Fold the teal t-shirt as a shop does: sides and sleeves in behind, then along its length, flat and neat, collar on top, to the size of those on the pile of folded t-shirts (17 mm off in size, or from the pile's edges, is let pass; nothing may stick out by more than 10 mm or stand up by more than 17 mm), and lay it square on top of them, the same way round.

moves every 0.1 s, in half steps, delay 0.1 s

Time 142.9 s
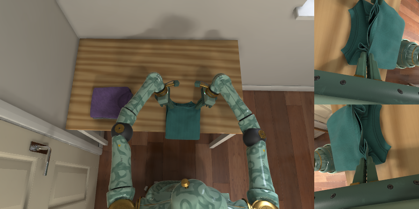C572 R544795343457585470503534594004e596746292 L511794342541585468496466406004e456737296

R500516503 L500518503
R500512503 L500512503
hold
L500500500
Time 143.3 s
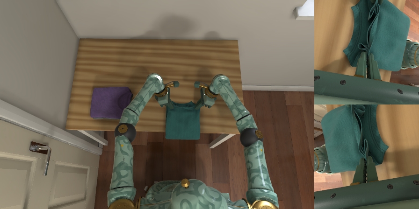C572 R544799344457585470503534594004e593747293 L511798343541585468496466406004e459739296

hold
hold
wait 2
R500498503503500500510 L500498503503500500510
R500496506507500499516 L501496507506500500516
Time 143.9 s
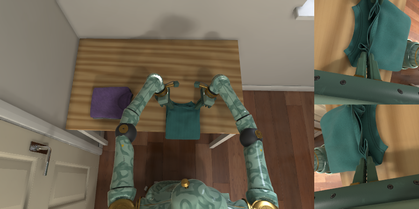C572 R544799344457585470503534594004e593747293 L511799344541585468496466406004e460739296

R500494508508500500500 L500494508507500499500
R500496508508500500510 L500494508508500500510e490504498
R500496508508500500500 L500496508508500500500
R500496508508500500510 L500496508508500500510
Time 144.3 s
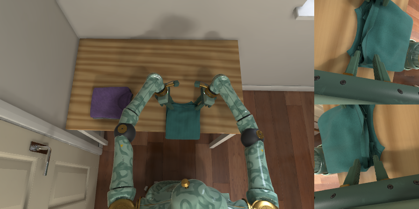C572 R544798346457587475503529596030e594747292 L511798346541587472496471404030e458739296

R501494510508500500500 L500496508507500499500
R500494508508500500504 L500494508507500499503
R500486508508500500500 L501486507508500500500
R500480506510500499503 L501478507511500500503
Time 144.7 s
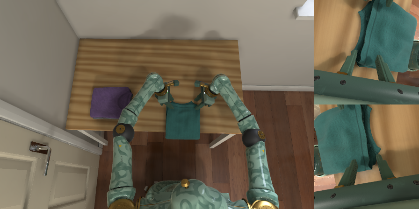C572 R544797348457588481503523597044e596747292 L511797348541588477496477403043e457739296

R500474506510500499500 L501474507510500499500
R500476506508500500503 L500474506510500499504
R501476507508500500500 L501474507510500499500
R500476506508500500500 L500476506508500500500
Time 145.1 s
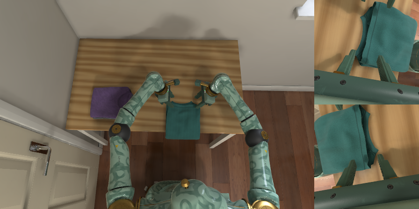C572 R544793350457589487503516599050e599746292 L511792349542590484496484401050e453737296

R500484503 L500484503
R501494501503500500500
R500498500
hold
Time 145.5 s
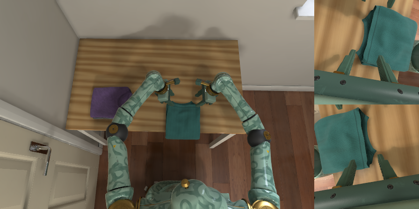C572 R544790351457590490503512599050e601746292 L511789350541590487496488401050e451735296

R500498497500500500493 L500500500500500500495
R510502493501500499500 L504504504504500504500
R520506489503500500487 L508510512508500509492
R527510485506500500500 L512516516511500512500
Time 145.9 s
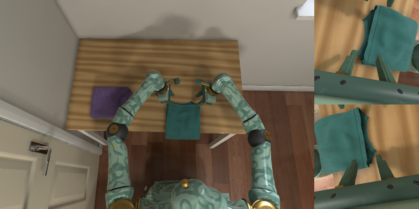C572 R545790350458590491503512599043e602746291 L512790351540591488496489401045e452735296

R532514484506500500491 L514518517512500513494
R532514484507500499500 L512520516514500515500
R527516482506500500496 L511522517514500515497
R523516484506500500500 L509522513512500513500
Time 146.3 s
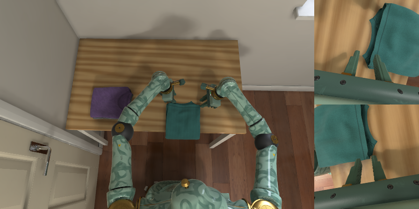C572 R551793347458590495503507600024e610750288 L514794355532595496497497400033e457735297

R516516488506500500500 L505522509511500512500
R507518490 L501520504508500509500
R502520493503500500500 L499522501504500507500
R500522494503500500500 L500524500504500507500
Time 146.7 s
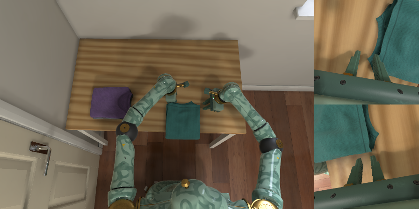C572 R555797345458591499503503600020e615753284 L516799357524597503496504400030e461736297

R500524494503500500500 L501522499504500507500
R500522494503500500500 L501520499
R500520494503500500500 L499520499503500503500
R500514497 L499516499503500503500
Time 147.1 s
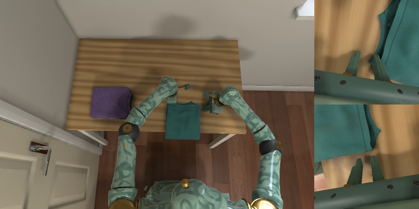C572 R555802344458591500503501600020e616756282 L516804357519598505496506400030e463738296

R500510497 L499510499
hold
hold
R497500500
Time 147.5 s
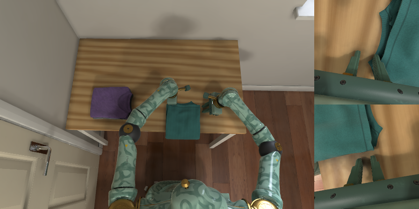C572 R555804343458591501503500600020e616757281 L516806357518598506496507400029e464739296

R492500500
R487500501
R483498499
R480498499
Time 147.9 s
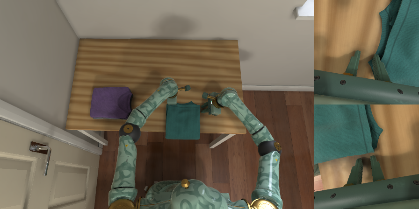C572 R553804344458591501503500600020e615757282 L516806357518598506496507400029e464739296

R479498501
R482500501
R486500500
R492498500
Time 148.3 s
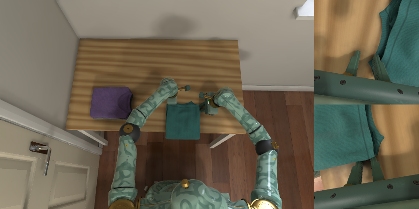C572 R549804344458591501503500600020e612758283 L516806357518598506496507400029e464739296

R497498500
hold
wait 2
R507498499
R514498498
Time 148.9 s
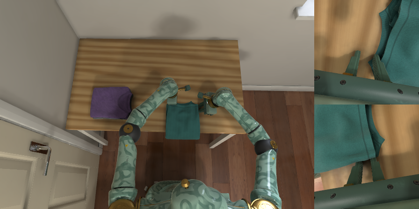C572 R548804344458591501503500600020e612758283 L516806357518598506496507400029e464739296

R520496498 L500500500
R521492499 L500496500
R521482496503500500500 L499480499
R521470494 L499462499
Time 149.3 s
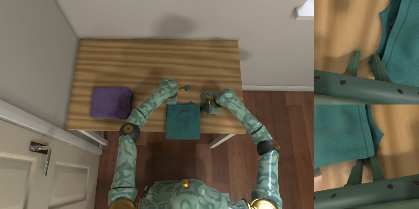C572 R552804344458591501503500600020e614757282 L516806357518598506496507400029e464739296

R520458492504500499500 L499446499
R517452489506500500504 L497440497500500500503e486462505
R515454486507500499500 L490440493501500499500
R509458480506500497511 L482448484502500496508
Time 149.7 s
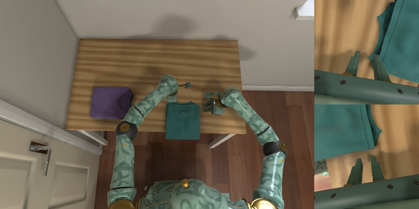C572 R556796342458591504504497600023e620754281 L515796357518598507496507400033e460734297

R506460475507500496500 L473452474502502490500
R508460471507500496512 L463452463503502486509
R507460466509500495500 L458452455506502483500
R507462463507500493512 L452456449506502480509
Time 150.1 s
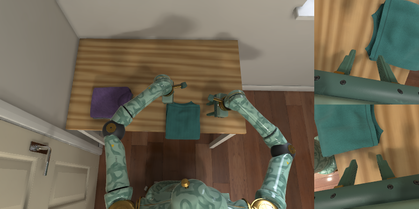C572 R558787337460591510504491600046e627750278 L510785352524597509496510401050e446729296

R505466465507500493500 L451460450506502480500
R505470468507500493507 L452466452505504482506
R504476472506500495500 L460474458505504485500
R502482476504500496500 L469480466503502486500
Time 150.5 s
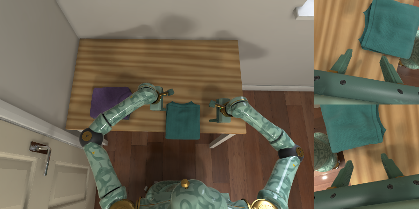C572 R559779330465592516504484599065e632746276 L500777341537592513496516401065e425728287

R502490487 L481490480
hold
hold
hold
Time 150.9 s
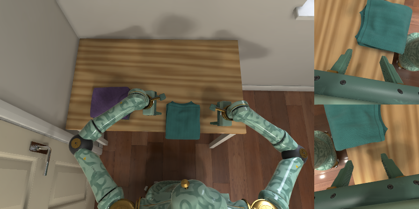C572 R560777327467593518503482598065e634745275 L495774336543589514496518402065e417729282

R499498499
hold
R499498499
hold
R499498499
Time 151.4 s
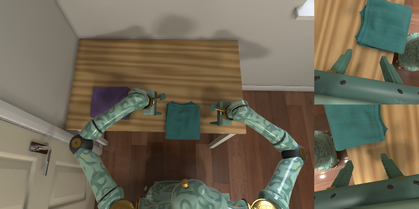C572 R560777327466593517503483598065e634745275 L495774336543589514496517402065e417729282

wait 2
R502500496507500499503 L498500489507500499503
R503500492514500498505 L494504479514502495505
R502502487519502496500 L491506470520502492500
R503506486523502495500 L490508466523502492500
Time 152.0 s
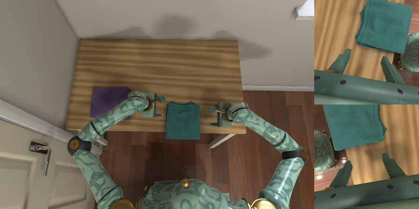C572 R560777326467592522503478597070e635745274 L495775334544588518496522403070e414730279

R505508485527502494500 L490512463526502492500
R506508483529502492504e514524474 L491514462529502492504
R505508482530502494500 L491514459531504493500
R502510482530502494500 L491514459531504493500
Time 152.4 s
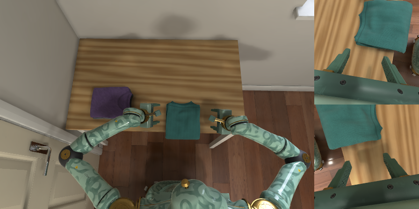C572 R561779323472587540503459591074e638749269 L493777327549580534497541409074e405735269

R501512480530502494500 L493516463530502494500
R501512480528502495500 L495516466528502495500
R502514479527502497500 L498518469527504497500
R502518479527502497500 L499522473527504497500
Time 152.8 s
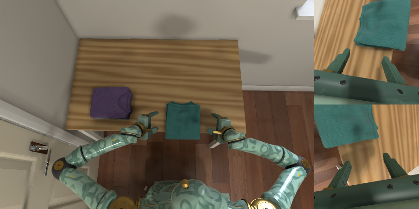C572 R561781319476577558503440580074e641755263 L492780318554568549497560420074e398739258

R498522477530502497500 L499526473527502497500
R498524477530502497500 L499526473530502497500
R498526474528504498500 L501528475530502497500
R498530474528504498500 L502530476528502498500
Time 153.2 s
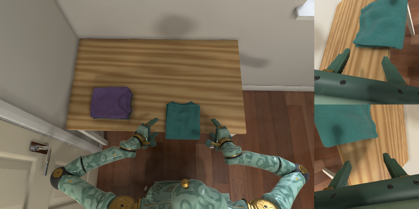C572 R561786314479564574502425566074e642762255 L492785312557555561497575434074e395745249

R498530474527502497500 L502532476527502499500e501534466
R498530477527502497500 L504532477526502498500
R498528480526502498500 L503530480526502498500
R496526481523502498500 L503528483524502499500
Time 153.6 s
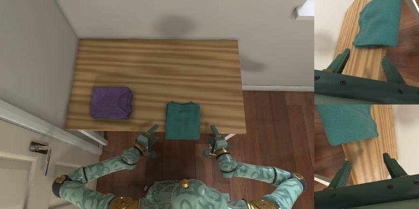C572 R561793309481549585502413550074e641769246 L492792307559541569498587450074e396753241

R495524483521502499500 L505526485521502499500
R493524487521500499500 L505526485521500499500
R492524488518500499500 L508528485521500499500
R491524487518500499500 L509526486518500499500
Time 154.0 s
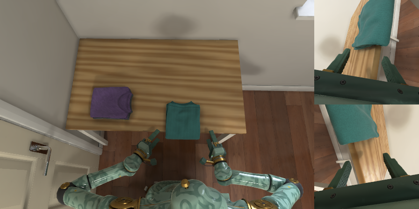C572 R559798306482534592501406535074e640774240 L493798304560529574499594465074e398761233

R488524487518500499500 L510524488517500501500
R489522488516500499500e486516497 L509522489517500501500
R490516493511500500500 L509518492513500499500
R493512496508500500500 L507514493508500500500
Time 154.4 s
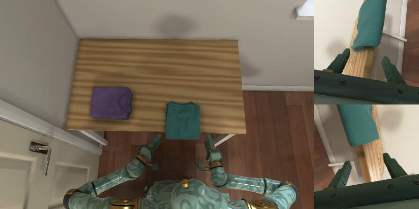C572 R557804303483522596501403523074e636778238 L495803301560519577499597477074e402769227

hold
R499502499 L501502499
hold
hold
L500498500
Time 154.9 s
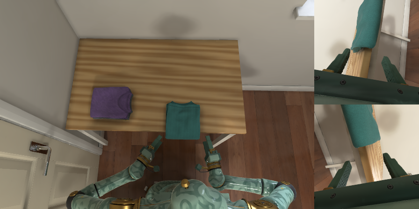C572 R556805303483519597501402519074e635779237 L496805301560516578499598481074e404772225

hold
R501500501
R503500500
R503500500
hold
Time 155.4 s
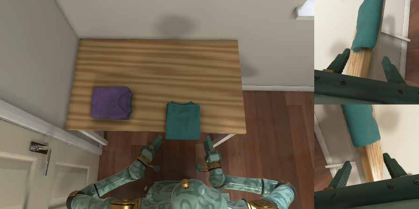C572 R556805303483519597501402519074e635779237 L496805301560516578499598481074e404772225

hold
R491500503506500500500 L507500502504500499500
R481502504510500499500 L514502506510500499500
R474504505513500499500 L520502509513500499500e521522508
R473502506514500500500 L524500511514500500500
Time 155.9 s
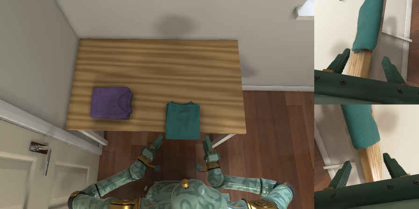C572 R555806303483515597500401516074e633780238 L498805301560513579499599484074e406774225

R471500508514500500500 L527500511514500500500
R471500508513500499500 L527500511513500499500
R471500508510500499500 L524500511510500499500
R474500508508500500500 L522500509508500500500
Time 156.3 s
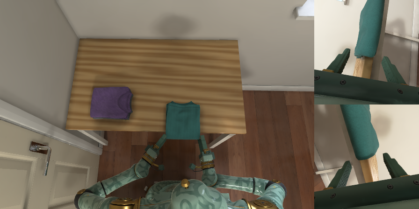C572 R549806305483506598500400506074e627785239 L503806304560505580500600495074e411779227

R480498508506498500500 L521498508506500500500
R483496508504498499500 L520496506503500500500
R484494507503500500500 L517494506503500500500
R489492505503500500494 L513492505503500500494
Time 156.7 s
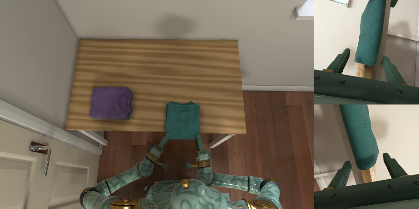C572 R544806307482501598500400501074e622787241 L508805306560501580500600499074e415782229

R496490501 L506490500
R499488499500500500494 L501488499500500500494
R501486499 L499486499
R501486499500500500495 L500486497500500500495
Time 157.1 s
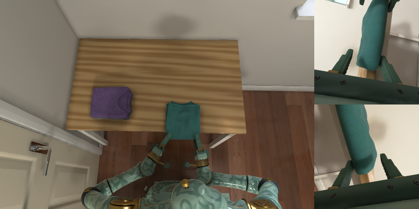C572 R542804307482500598500400500062e621788241 L509803306560500580500600500061e416783229

R500486497 L500488497
R499488496500500500496 L500488494500500500496
R499488493e501498504 L500488494
R500488492500500500497 L499490493500500500497
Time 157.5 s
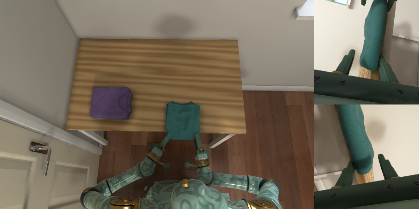C572 R542801307482500598500400500053e622787241 L509801306560500580500600500053e415782228

R502490493 L500492492
R500494494 L500494494
R499496496 L500496497
hold
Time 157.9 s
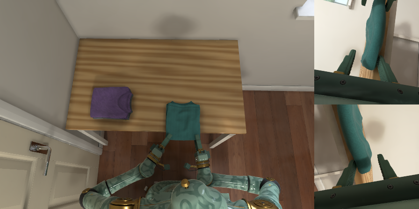C572 R542800305482500598500400500050e622787241 L509799304560500580500600500050e414782228

hold
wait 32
R500502500500500500490 L499502499500500500490
R501506499500500500480 L500506497500500500480
R500510497 L500510497
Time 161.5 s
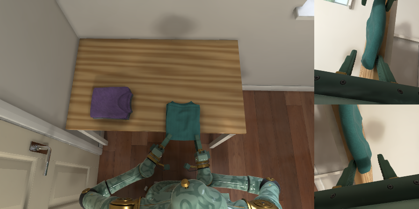C572 R542800305482500598500400500040e622787241 L509799304560500580500600500039e414782228

R500510497500500500490 L501510499500500500490
R499510499 L500510500
R500512500500500500490 L499510499500500500490
R501512499 L500512497
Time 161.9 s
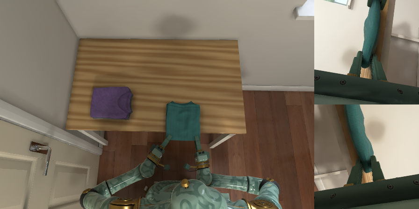C572 R542802305482500598500400500020e622787241 L509801304560500580500600500020e415782227

R500510497500500500495 L501510499500500500495
R500508497500500500495 L501508499500500500495
R499506499 L499506499
hold
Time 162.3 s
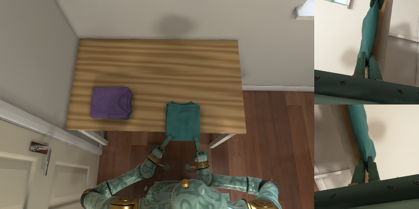C572 R542804305482500598500400500008e621788240 L509804304560500580500600500007e416783227

hold
R501500499 L501500499
hold
hold
hold
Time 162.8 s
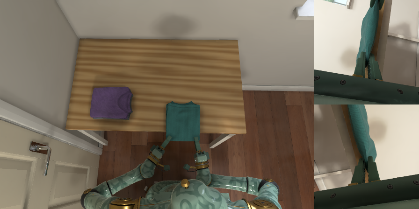C572 R542805305482500598500400500008e621788240 L509804304560500580500600500007e416783227

hold
R500494503493500501500 L499494501494500500500
R501490504486500500500 L498490504487500501500
R500486506480500499500 L500486506479500501500
R498484507476500501500 L501482507476500501500
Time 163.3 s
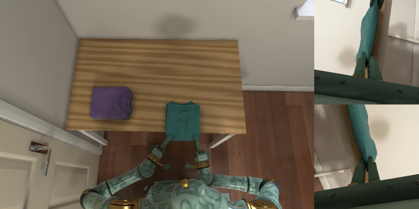C572 R542804305482507598500400507008e622787240 L509803304560506580500600493007e415782227

R500480508472500502500e504492513 L503478509473500501500
R500478508470500500500e504492516 L501476510470500500500
R500476508470500500500e498496516 L501476510469500502500
R500474508470500500500 L503478509469500502500
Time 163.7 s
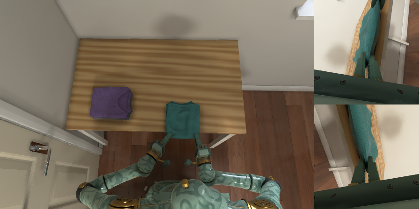C572 R542799307482527595501404527008e623786242 L509798306560522577499596473007e411778234

R501474510470500500500 L501476510470500500500
R500474511472500502500 L501474510470500500500
R500472511472500502500 L500472511470500500500
R501470513470500500500 L501468513469500499500
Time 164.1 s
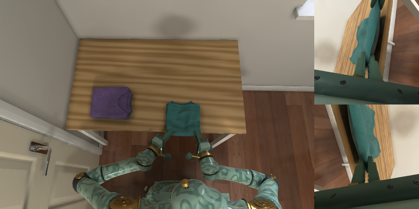C572 R542794310482546587502412547008e621786246 L510793309560539570498588453007e409771245

R501468513470500500500 L501466513469500499500
R498468513469500502500e456504533 L501466513469500502500
R498466513470500500500 L502464511469500502500
R500464511470500500500 L502462511470500500500
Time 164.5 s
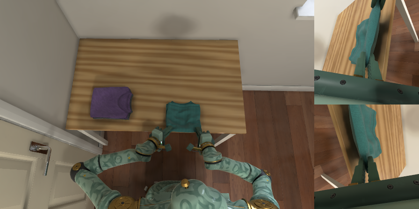C572 R542787313482564575502424565008e614787251 L510786312559554560497576435007e408763256

R500464511473500501500 L502462511473500501500
R498464510476500501500 L503462509475500499500
R500464508476500501500e456482547 L501462507475500499500
R498462507476500501500e487458565 L501460507476500501500
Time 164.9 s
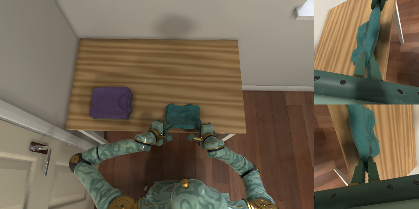C572 R542779315481577561503439579008e601787258 L510779314559564549497562421007e409754265

R500460508477500499500e516434578 L501458507476502501500
R503460509477500499500e538414582 L501458507476502501500
R503460506477500499500e547404574 L503458506479500501500
R501460504479500501500e543402561 L503456506479500501500
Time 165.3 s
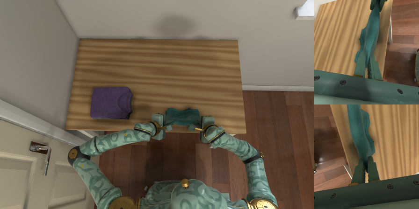C572 R542770317481586547503452588008e603774274 L510770316559572536496547412007e410745272

R500460503480500502500e535410549 L501456504480500499500
R500460503480500502500e527418538 L501458501483500499500
R501460501484500501500e522424529 L501460501486500500500
R501460499487500501500e518430522 L501460499487500501500
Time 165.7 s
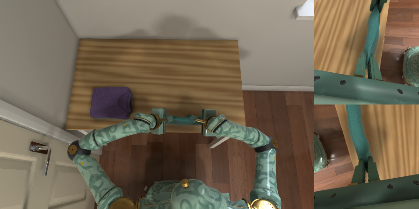C572 R542762318481592535504465594008e610755285 L510761317558577527496535406007e413737277

R503462497490498501500 L504462496490500501500
R507460496492498500500 L507462496492500500500
R511462495493498501500 L510462493493500498500
R517462495493498501500 L516462491494498500500
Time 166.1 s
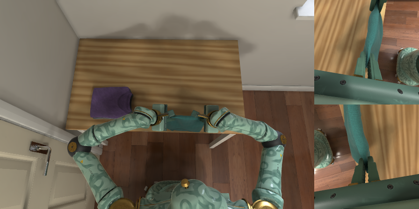C572 R544754318480594528503472596008e614742289 L511753317558579521497528404007e415731280

R521464494494498500500 L522464491496498501500
R524466494497498500500 L526466490496498501500
R524472494497496500500 L524472488497496500500
R526478492497496500500e529472490 L526476487499496499500
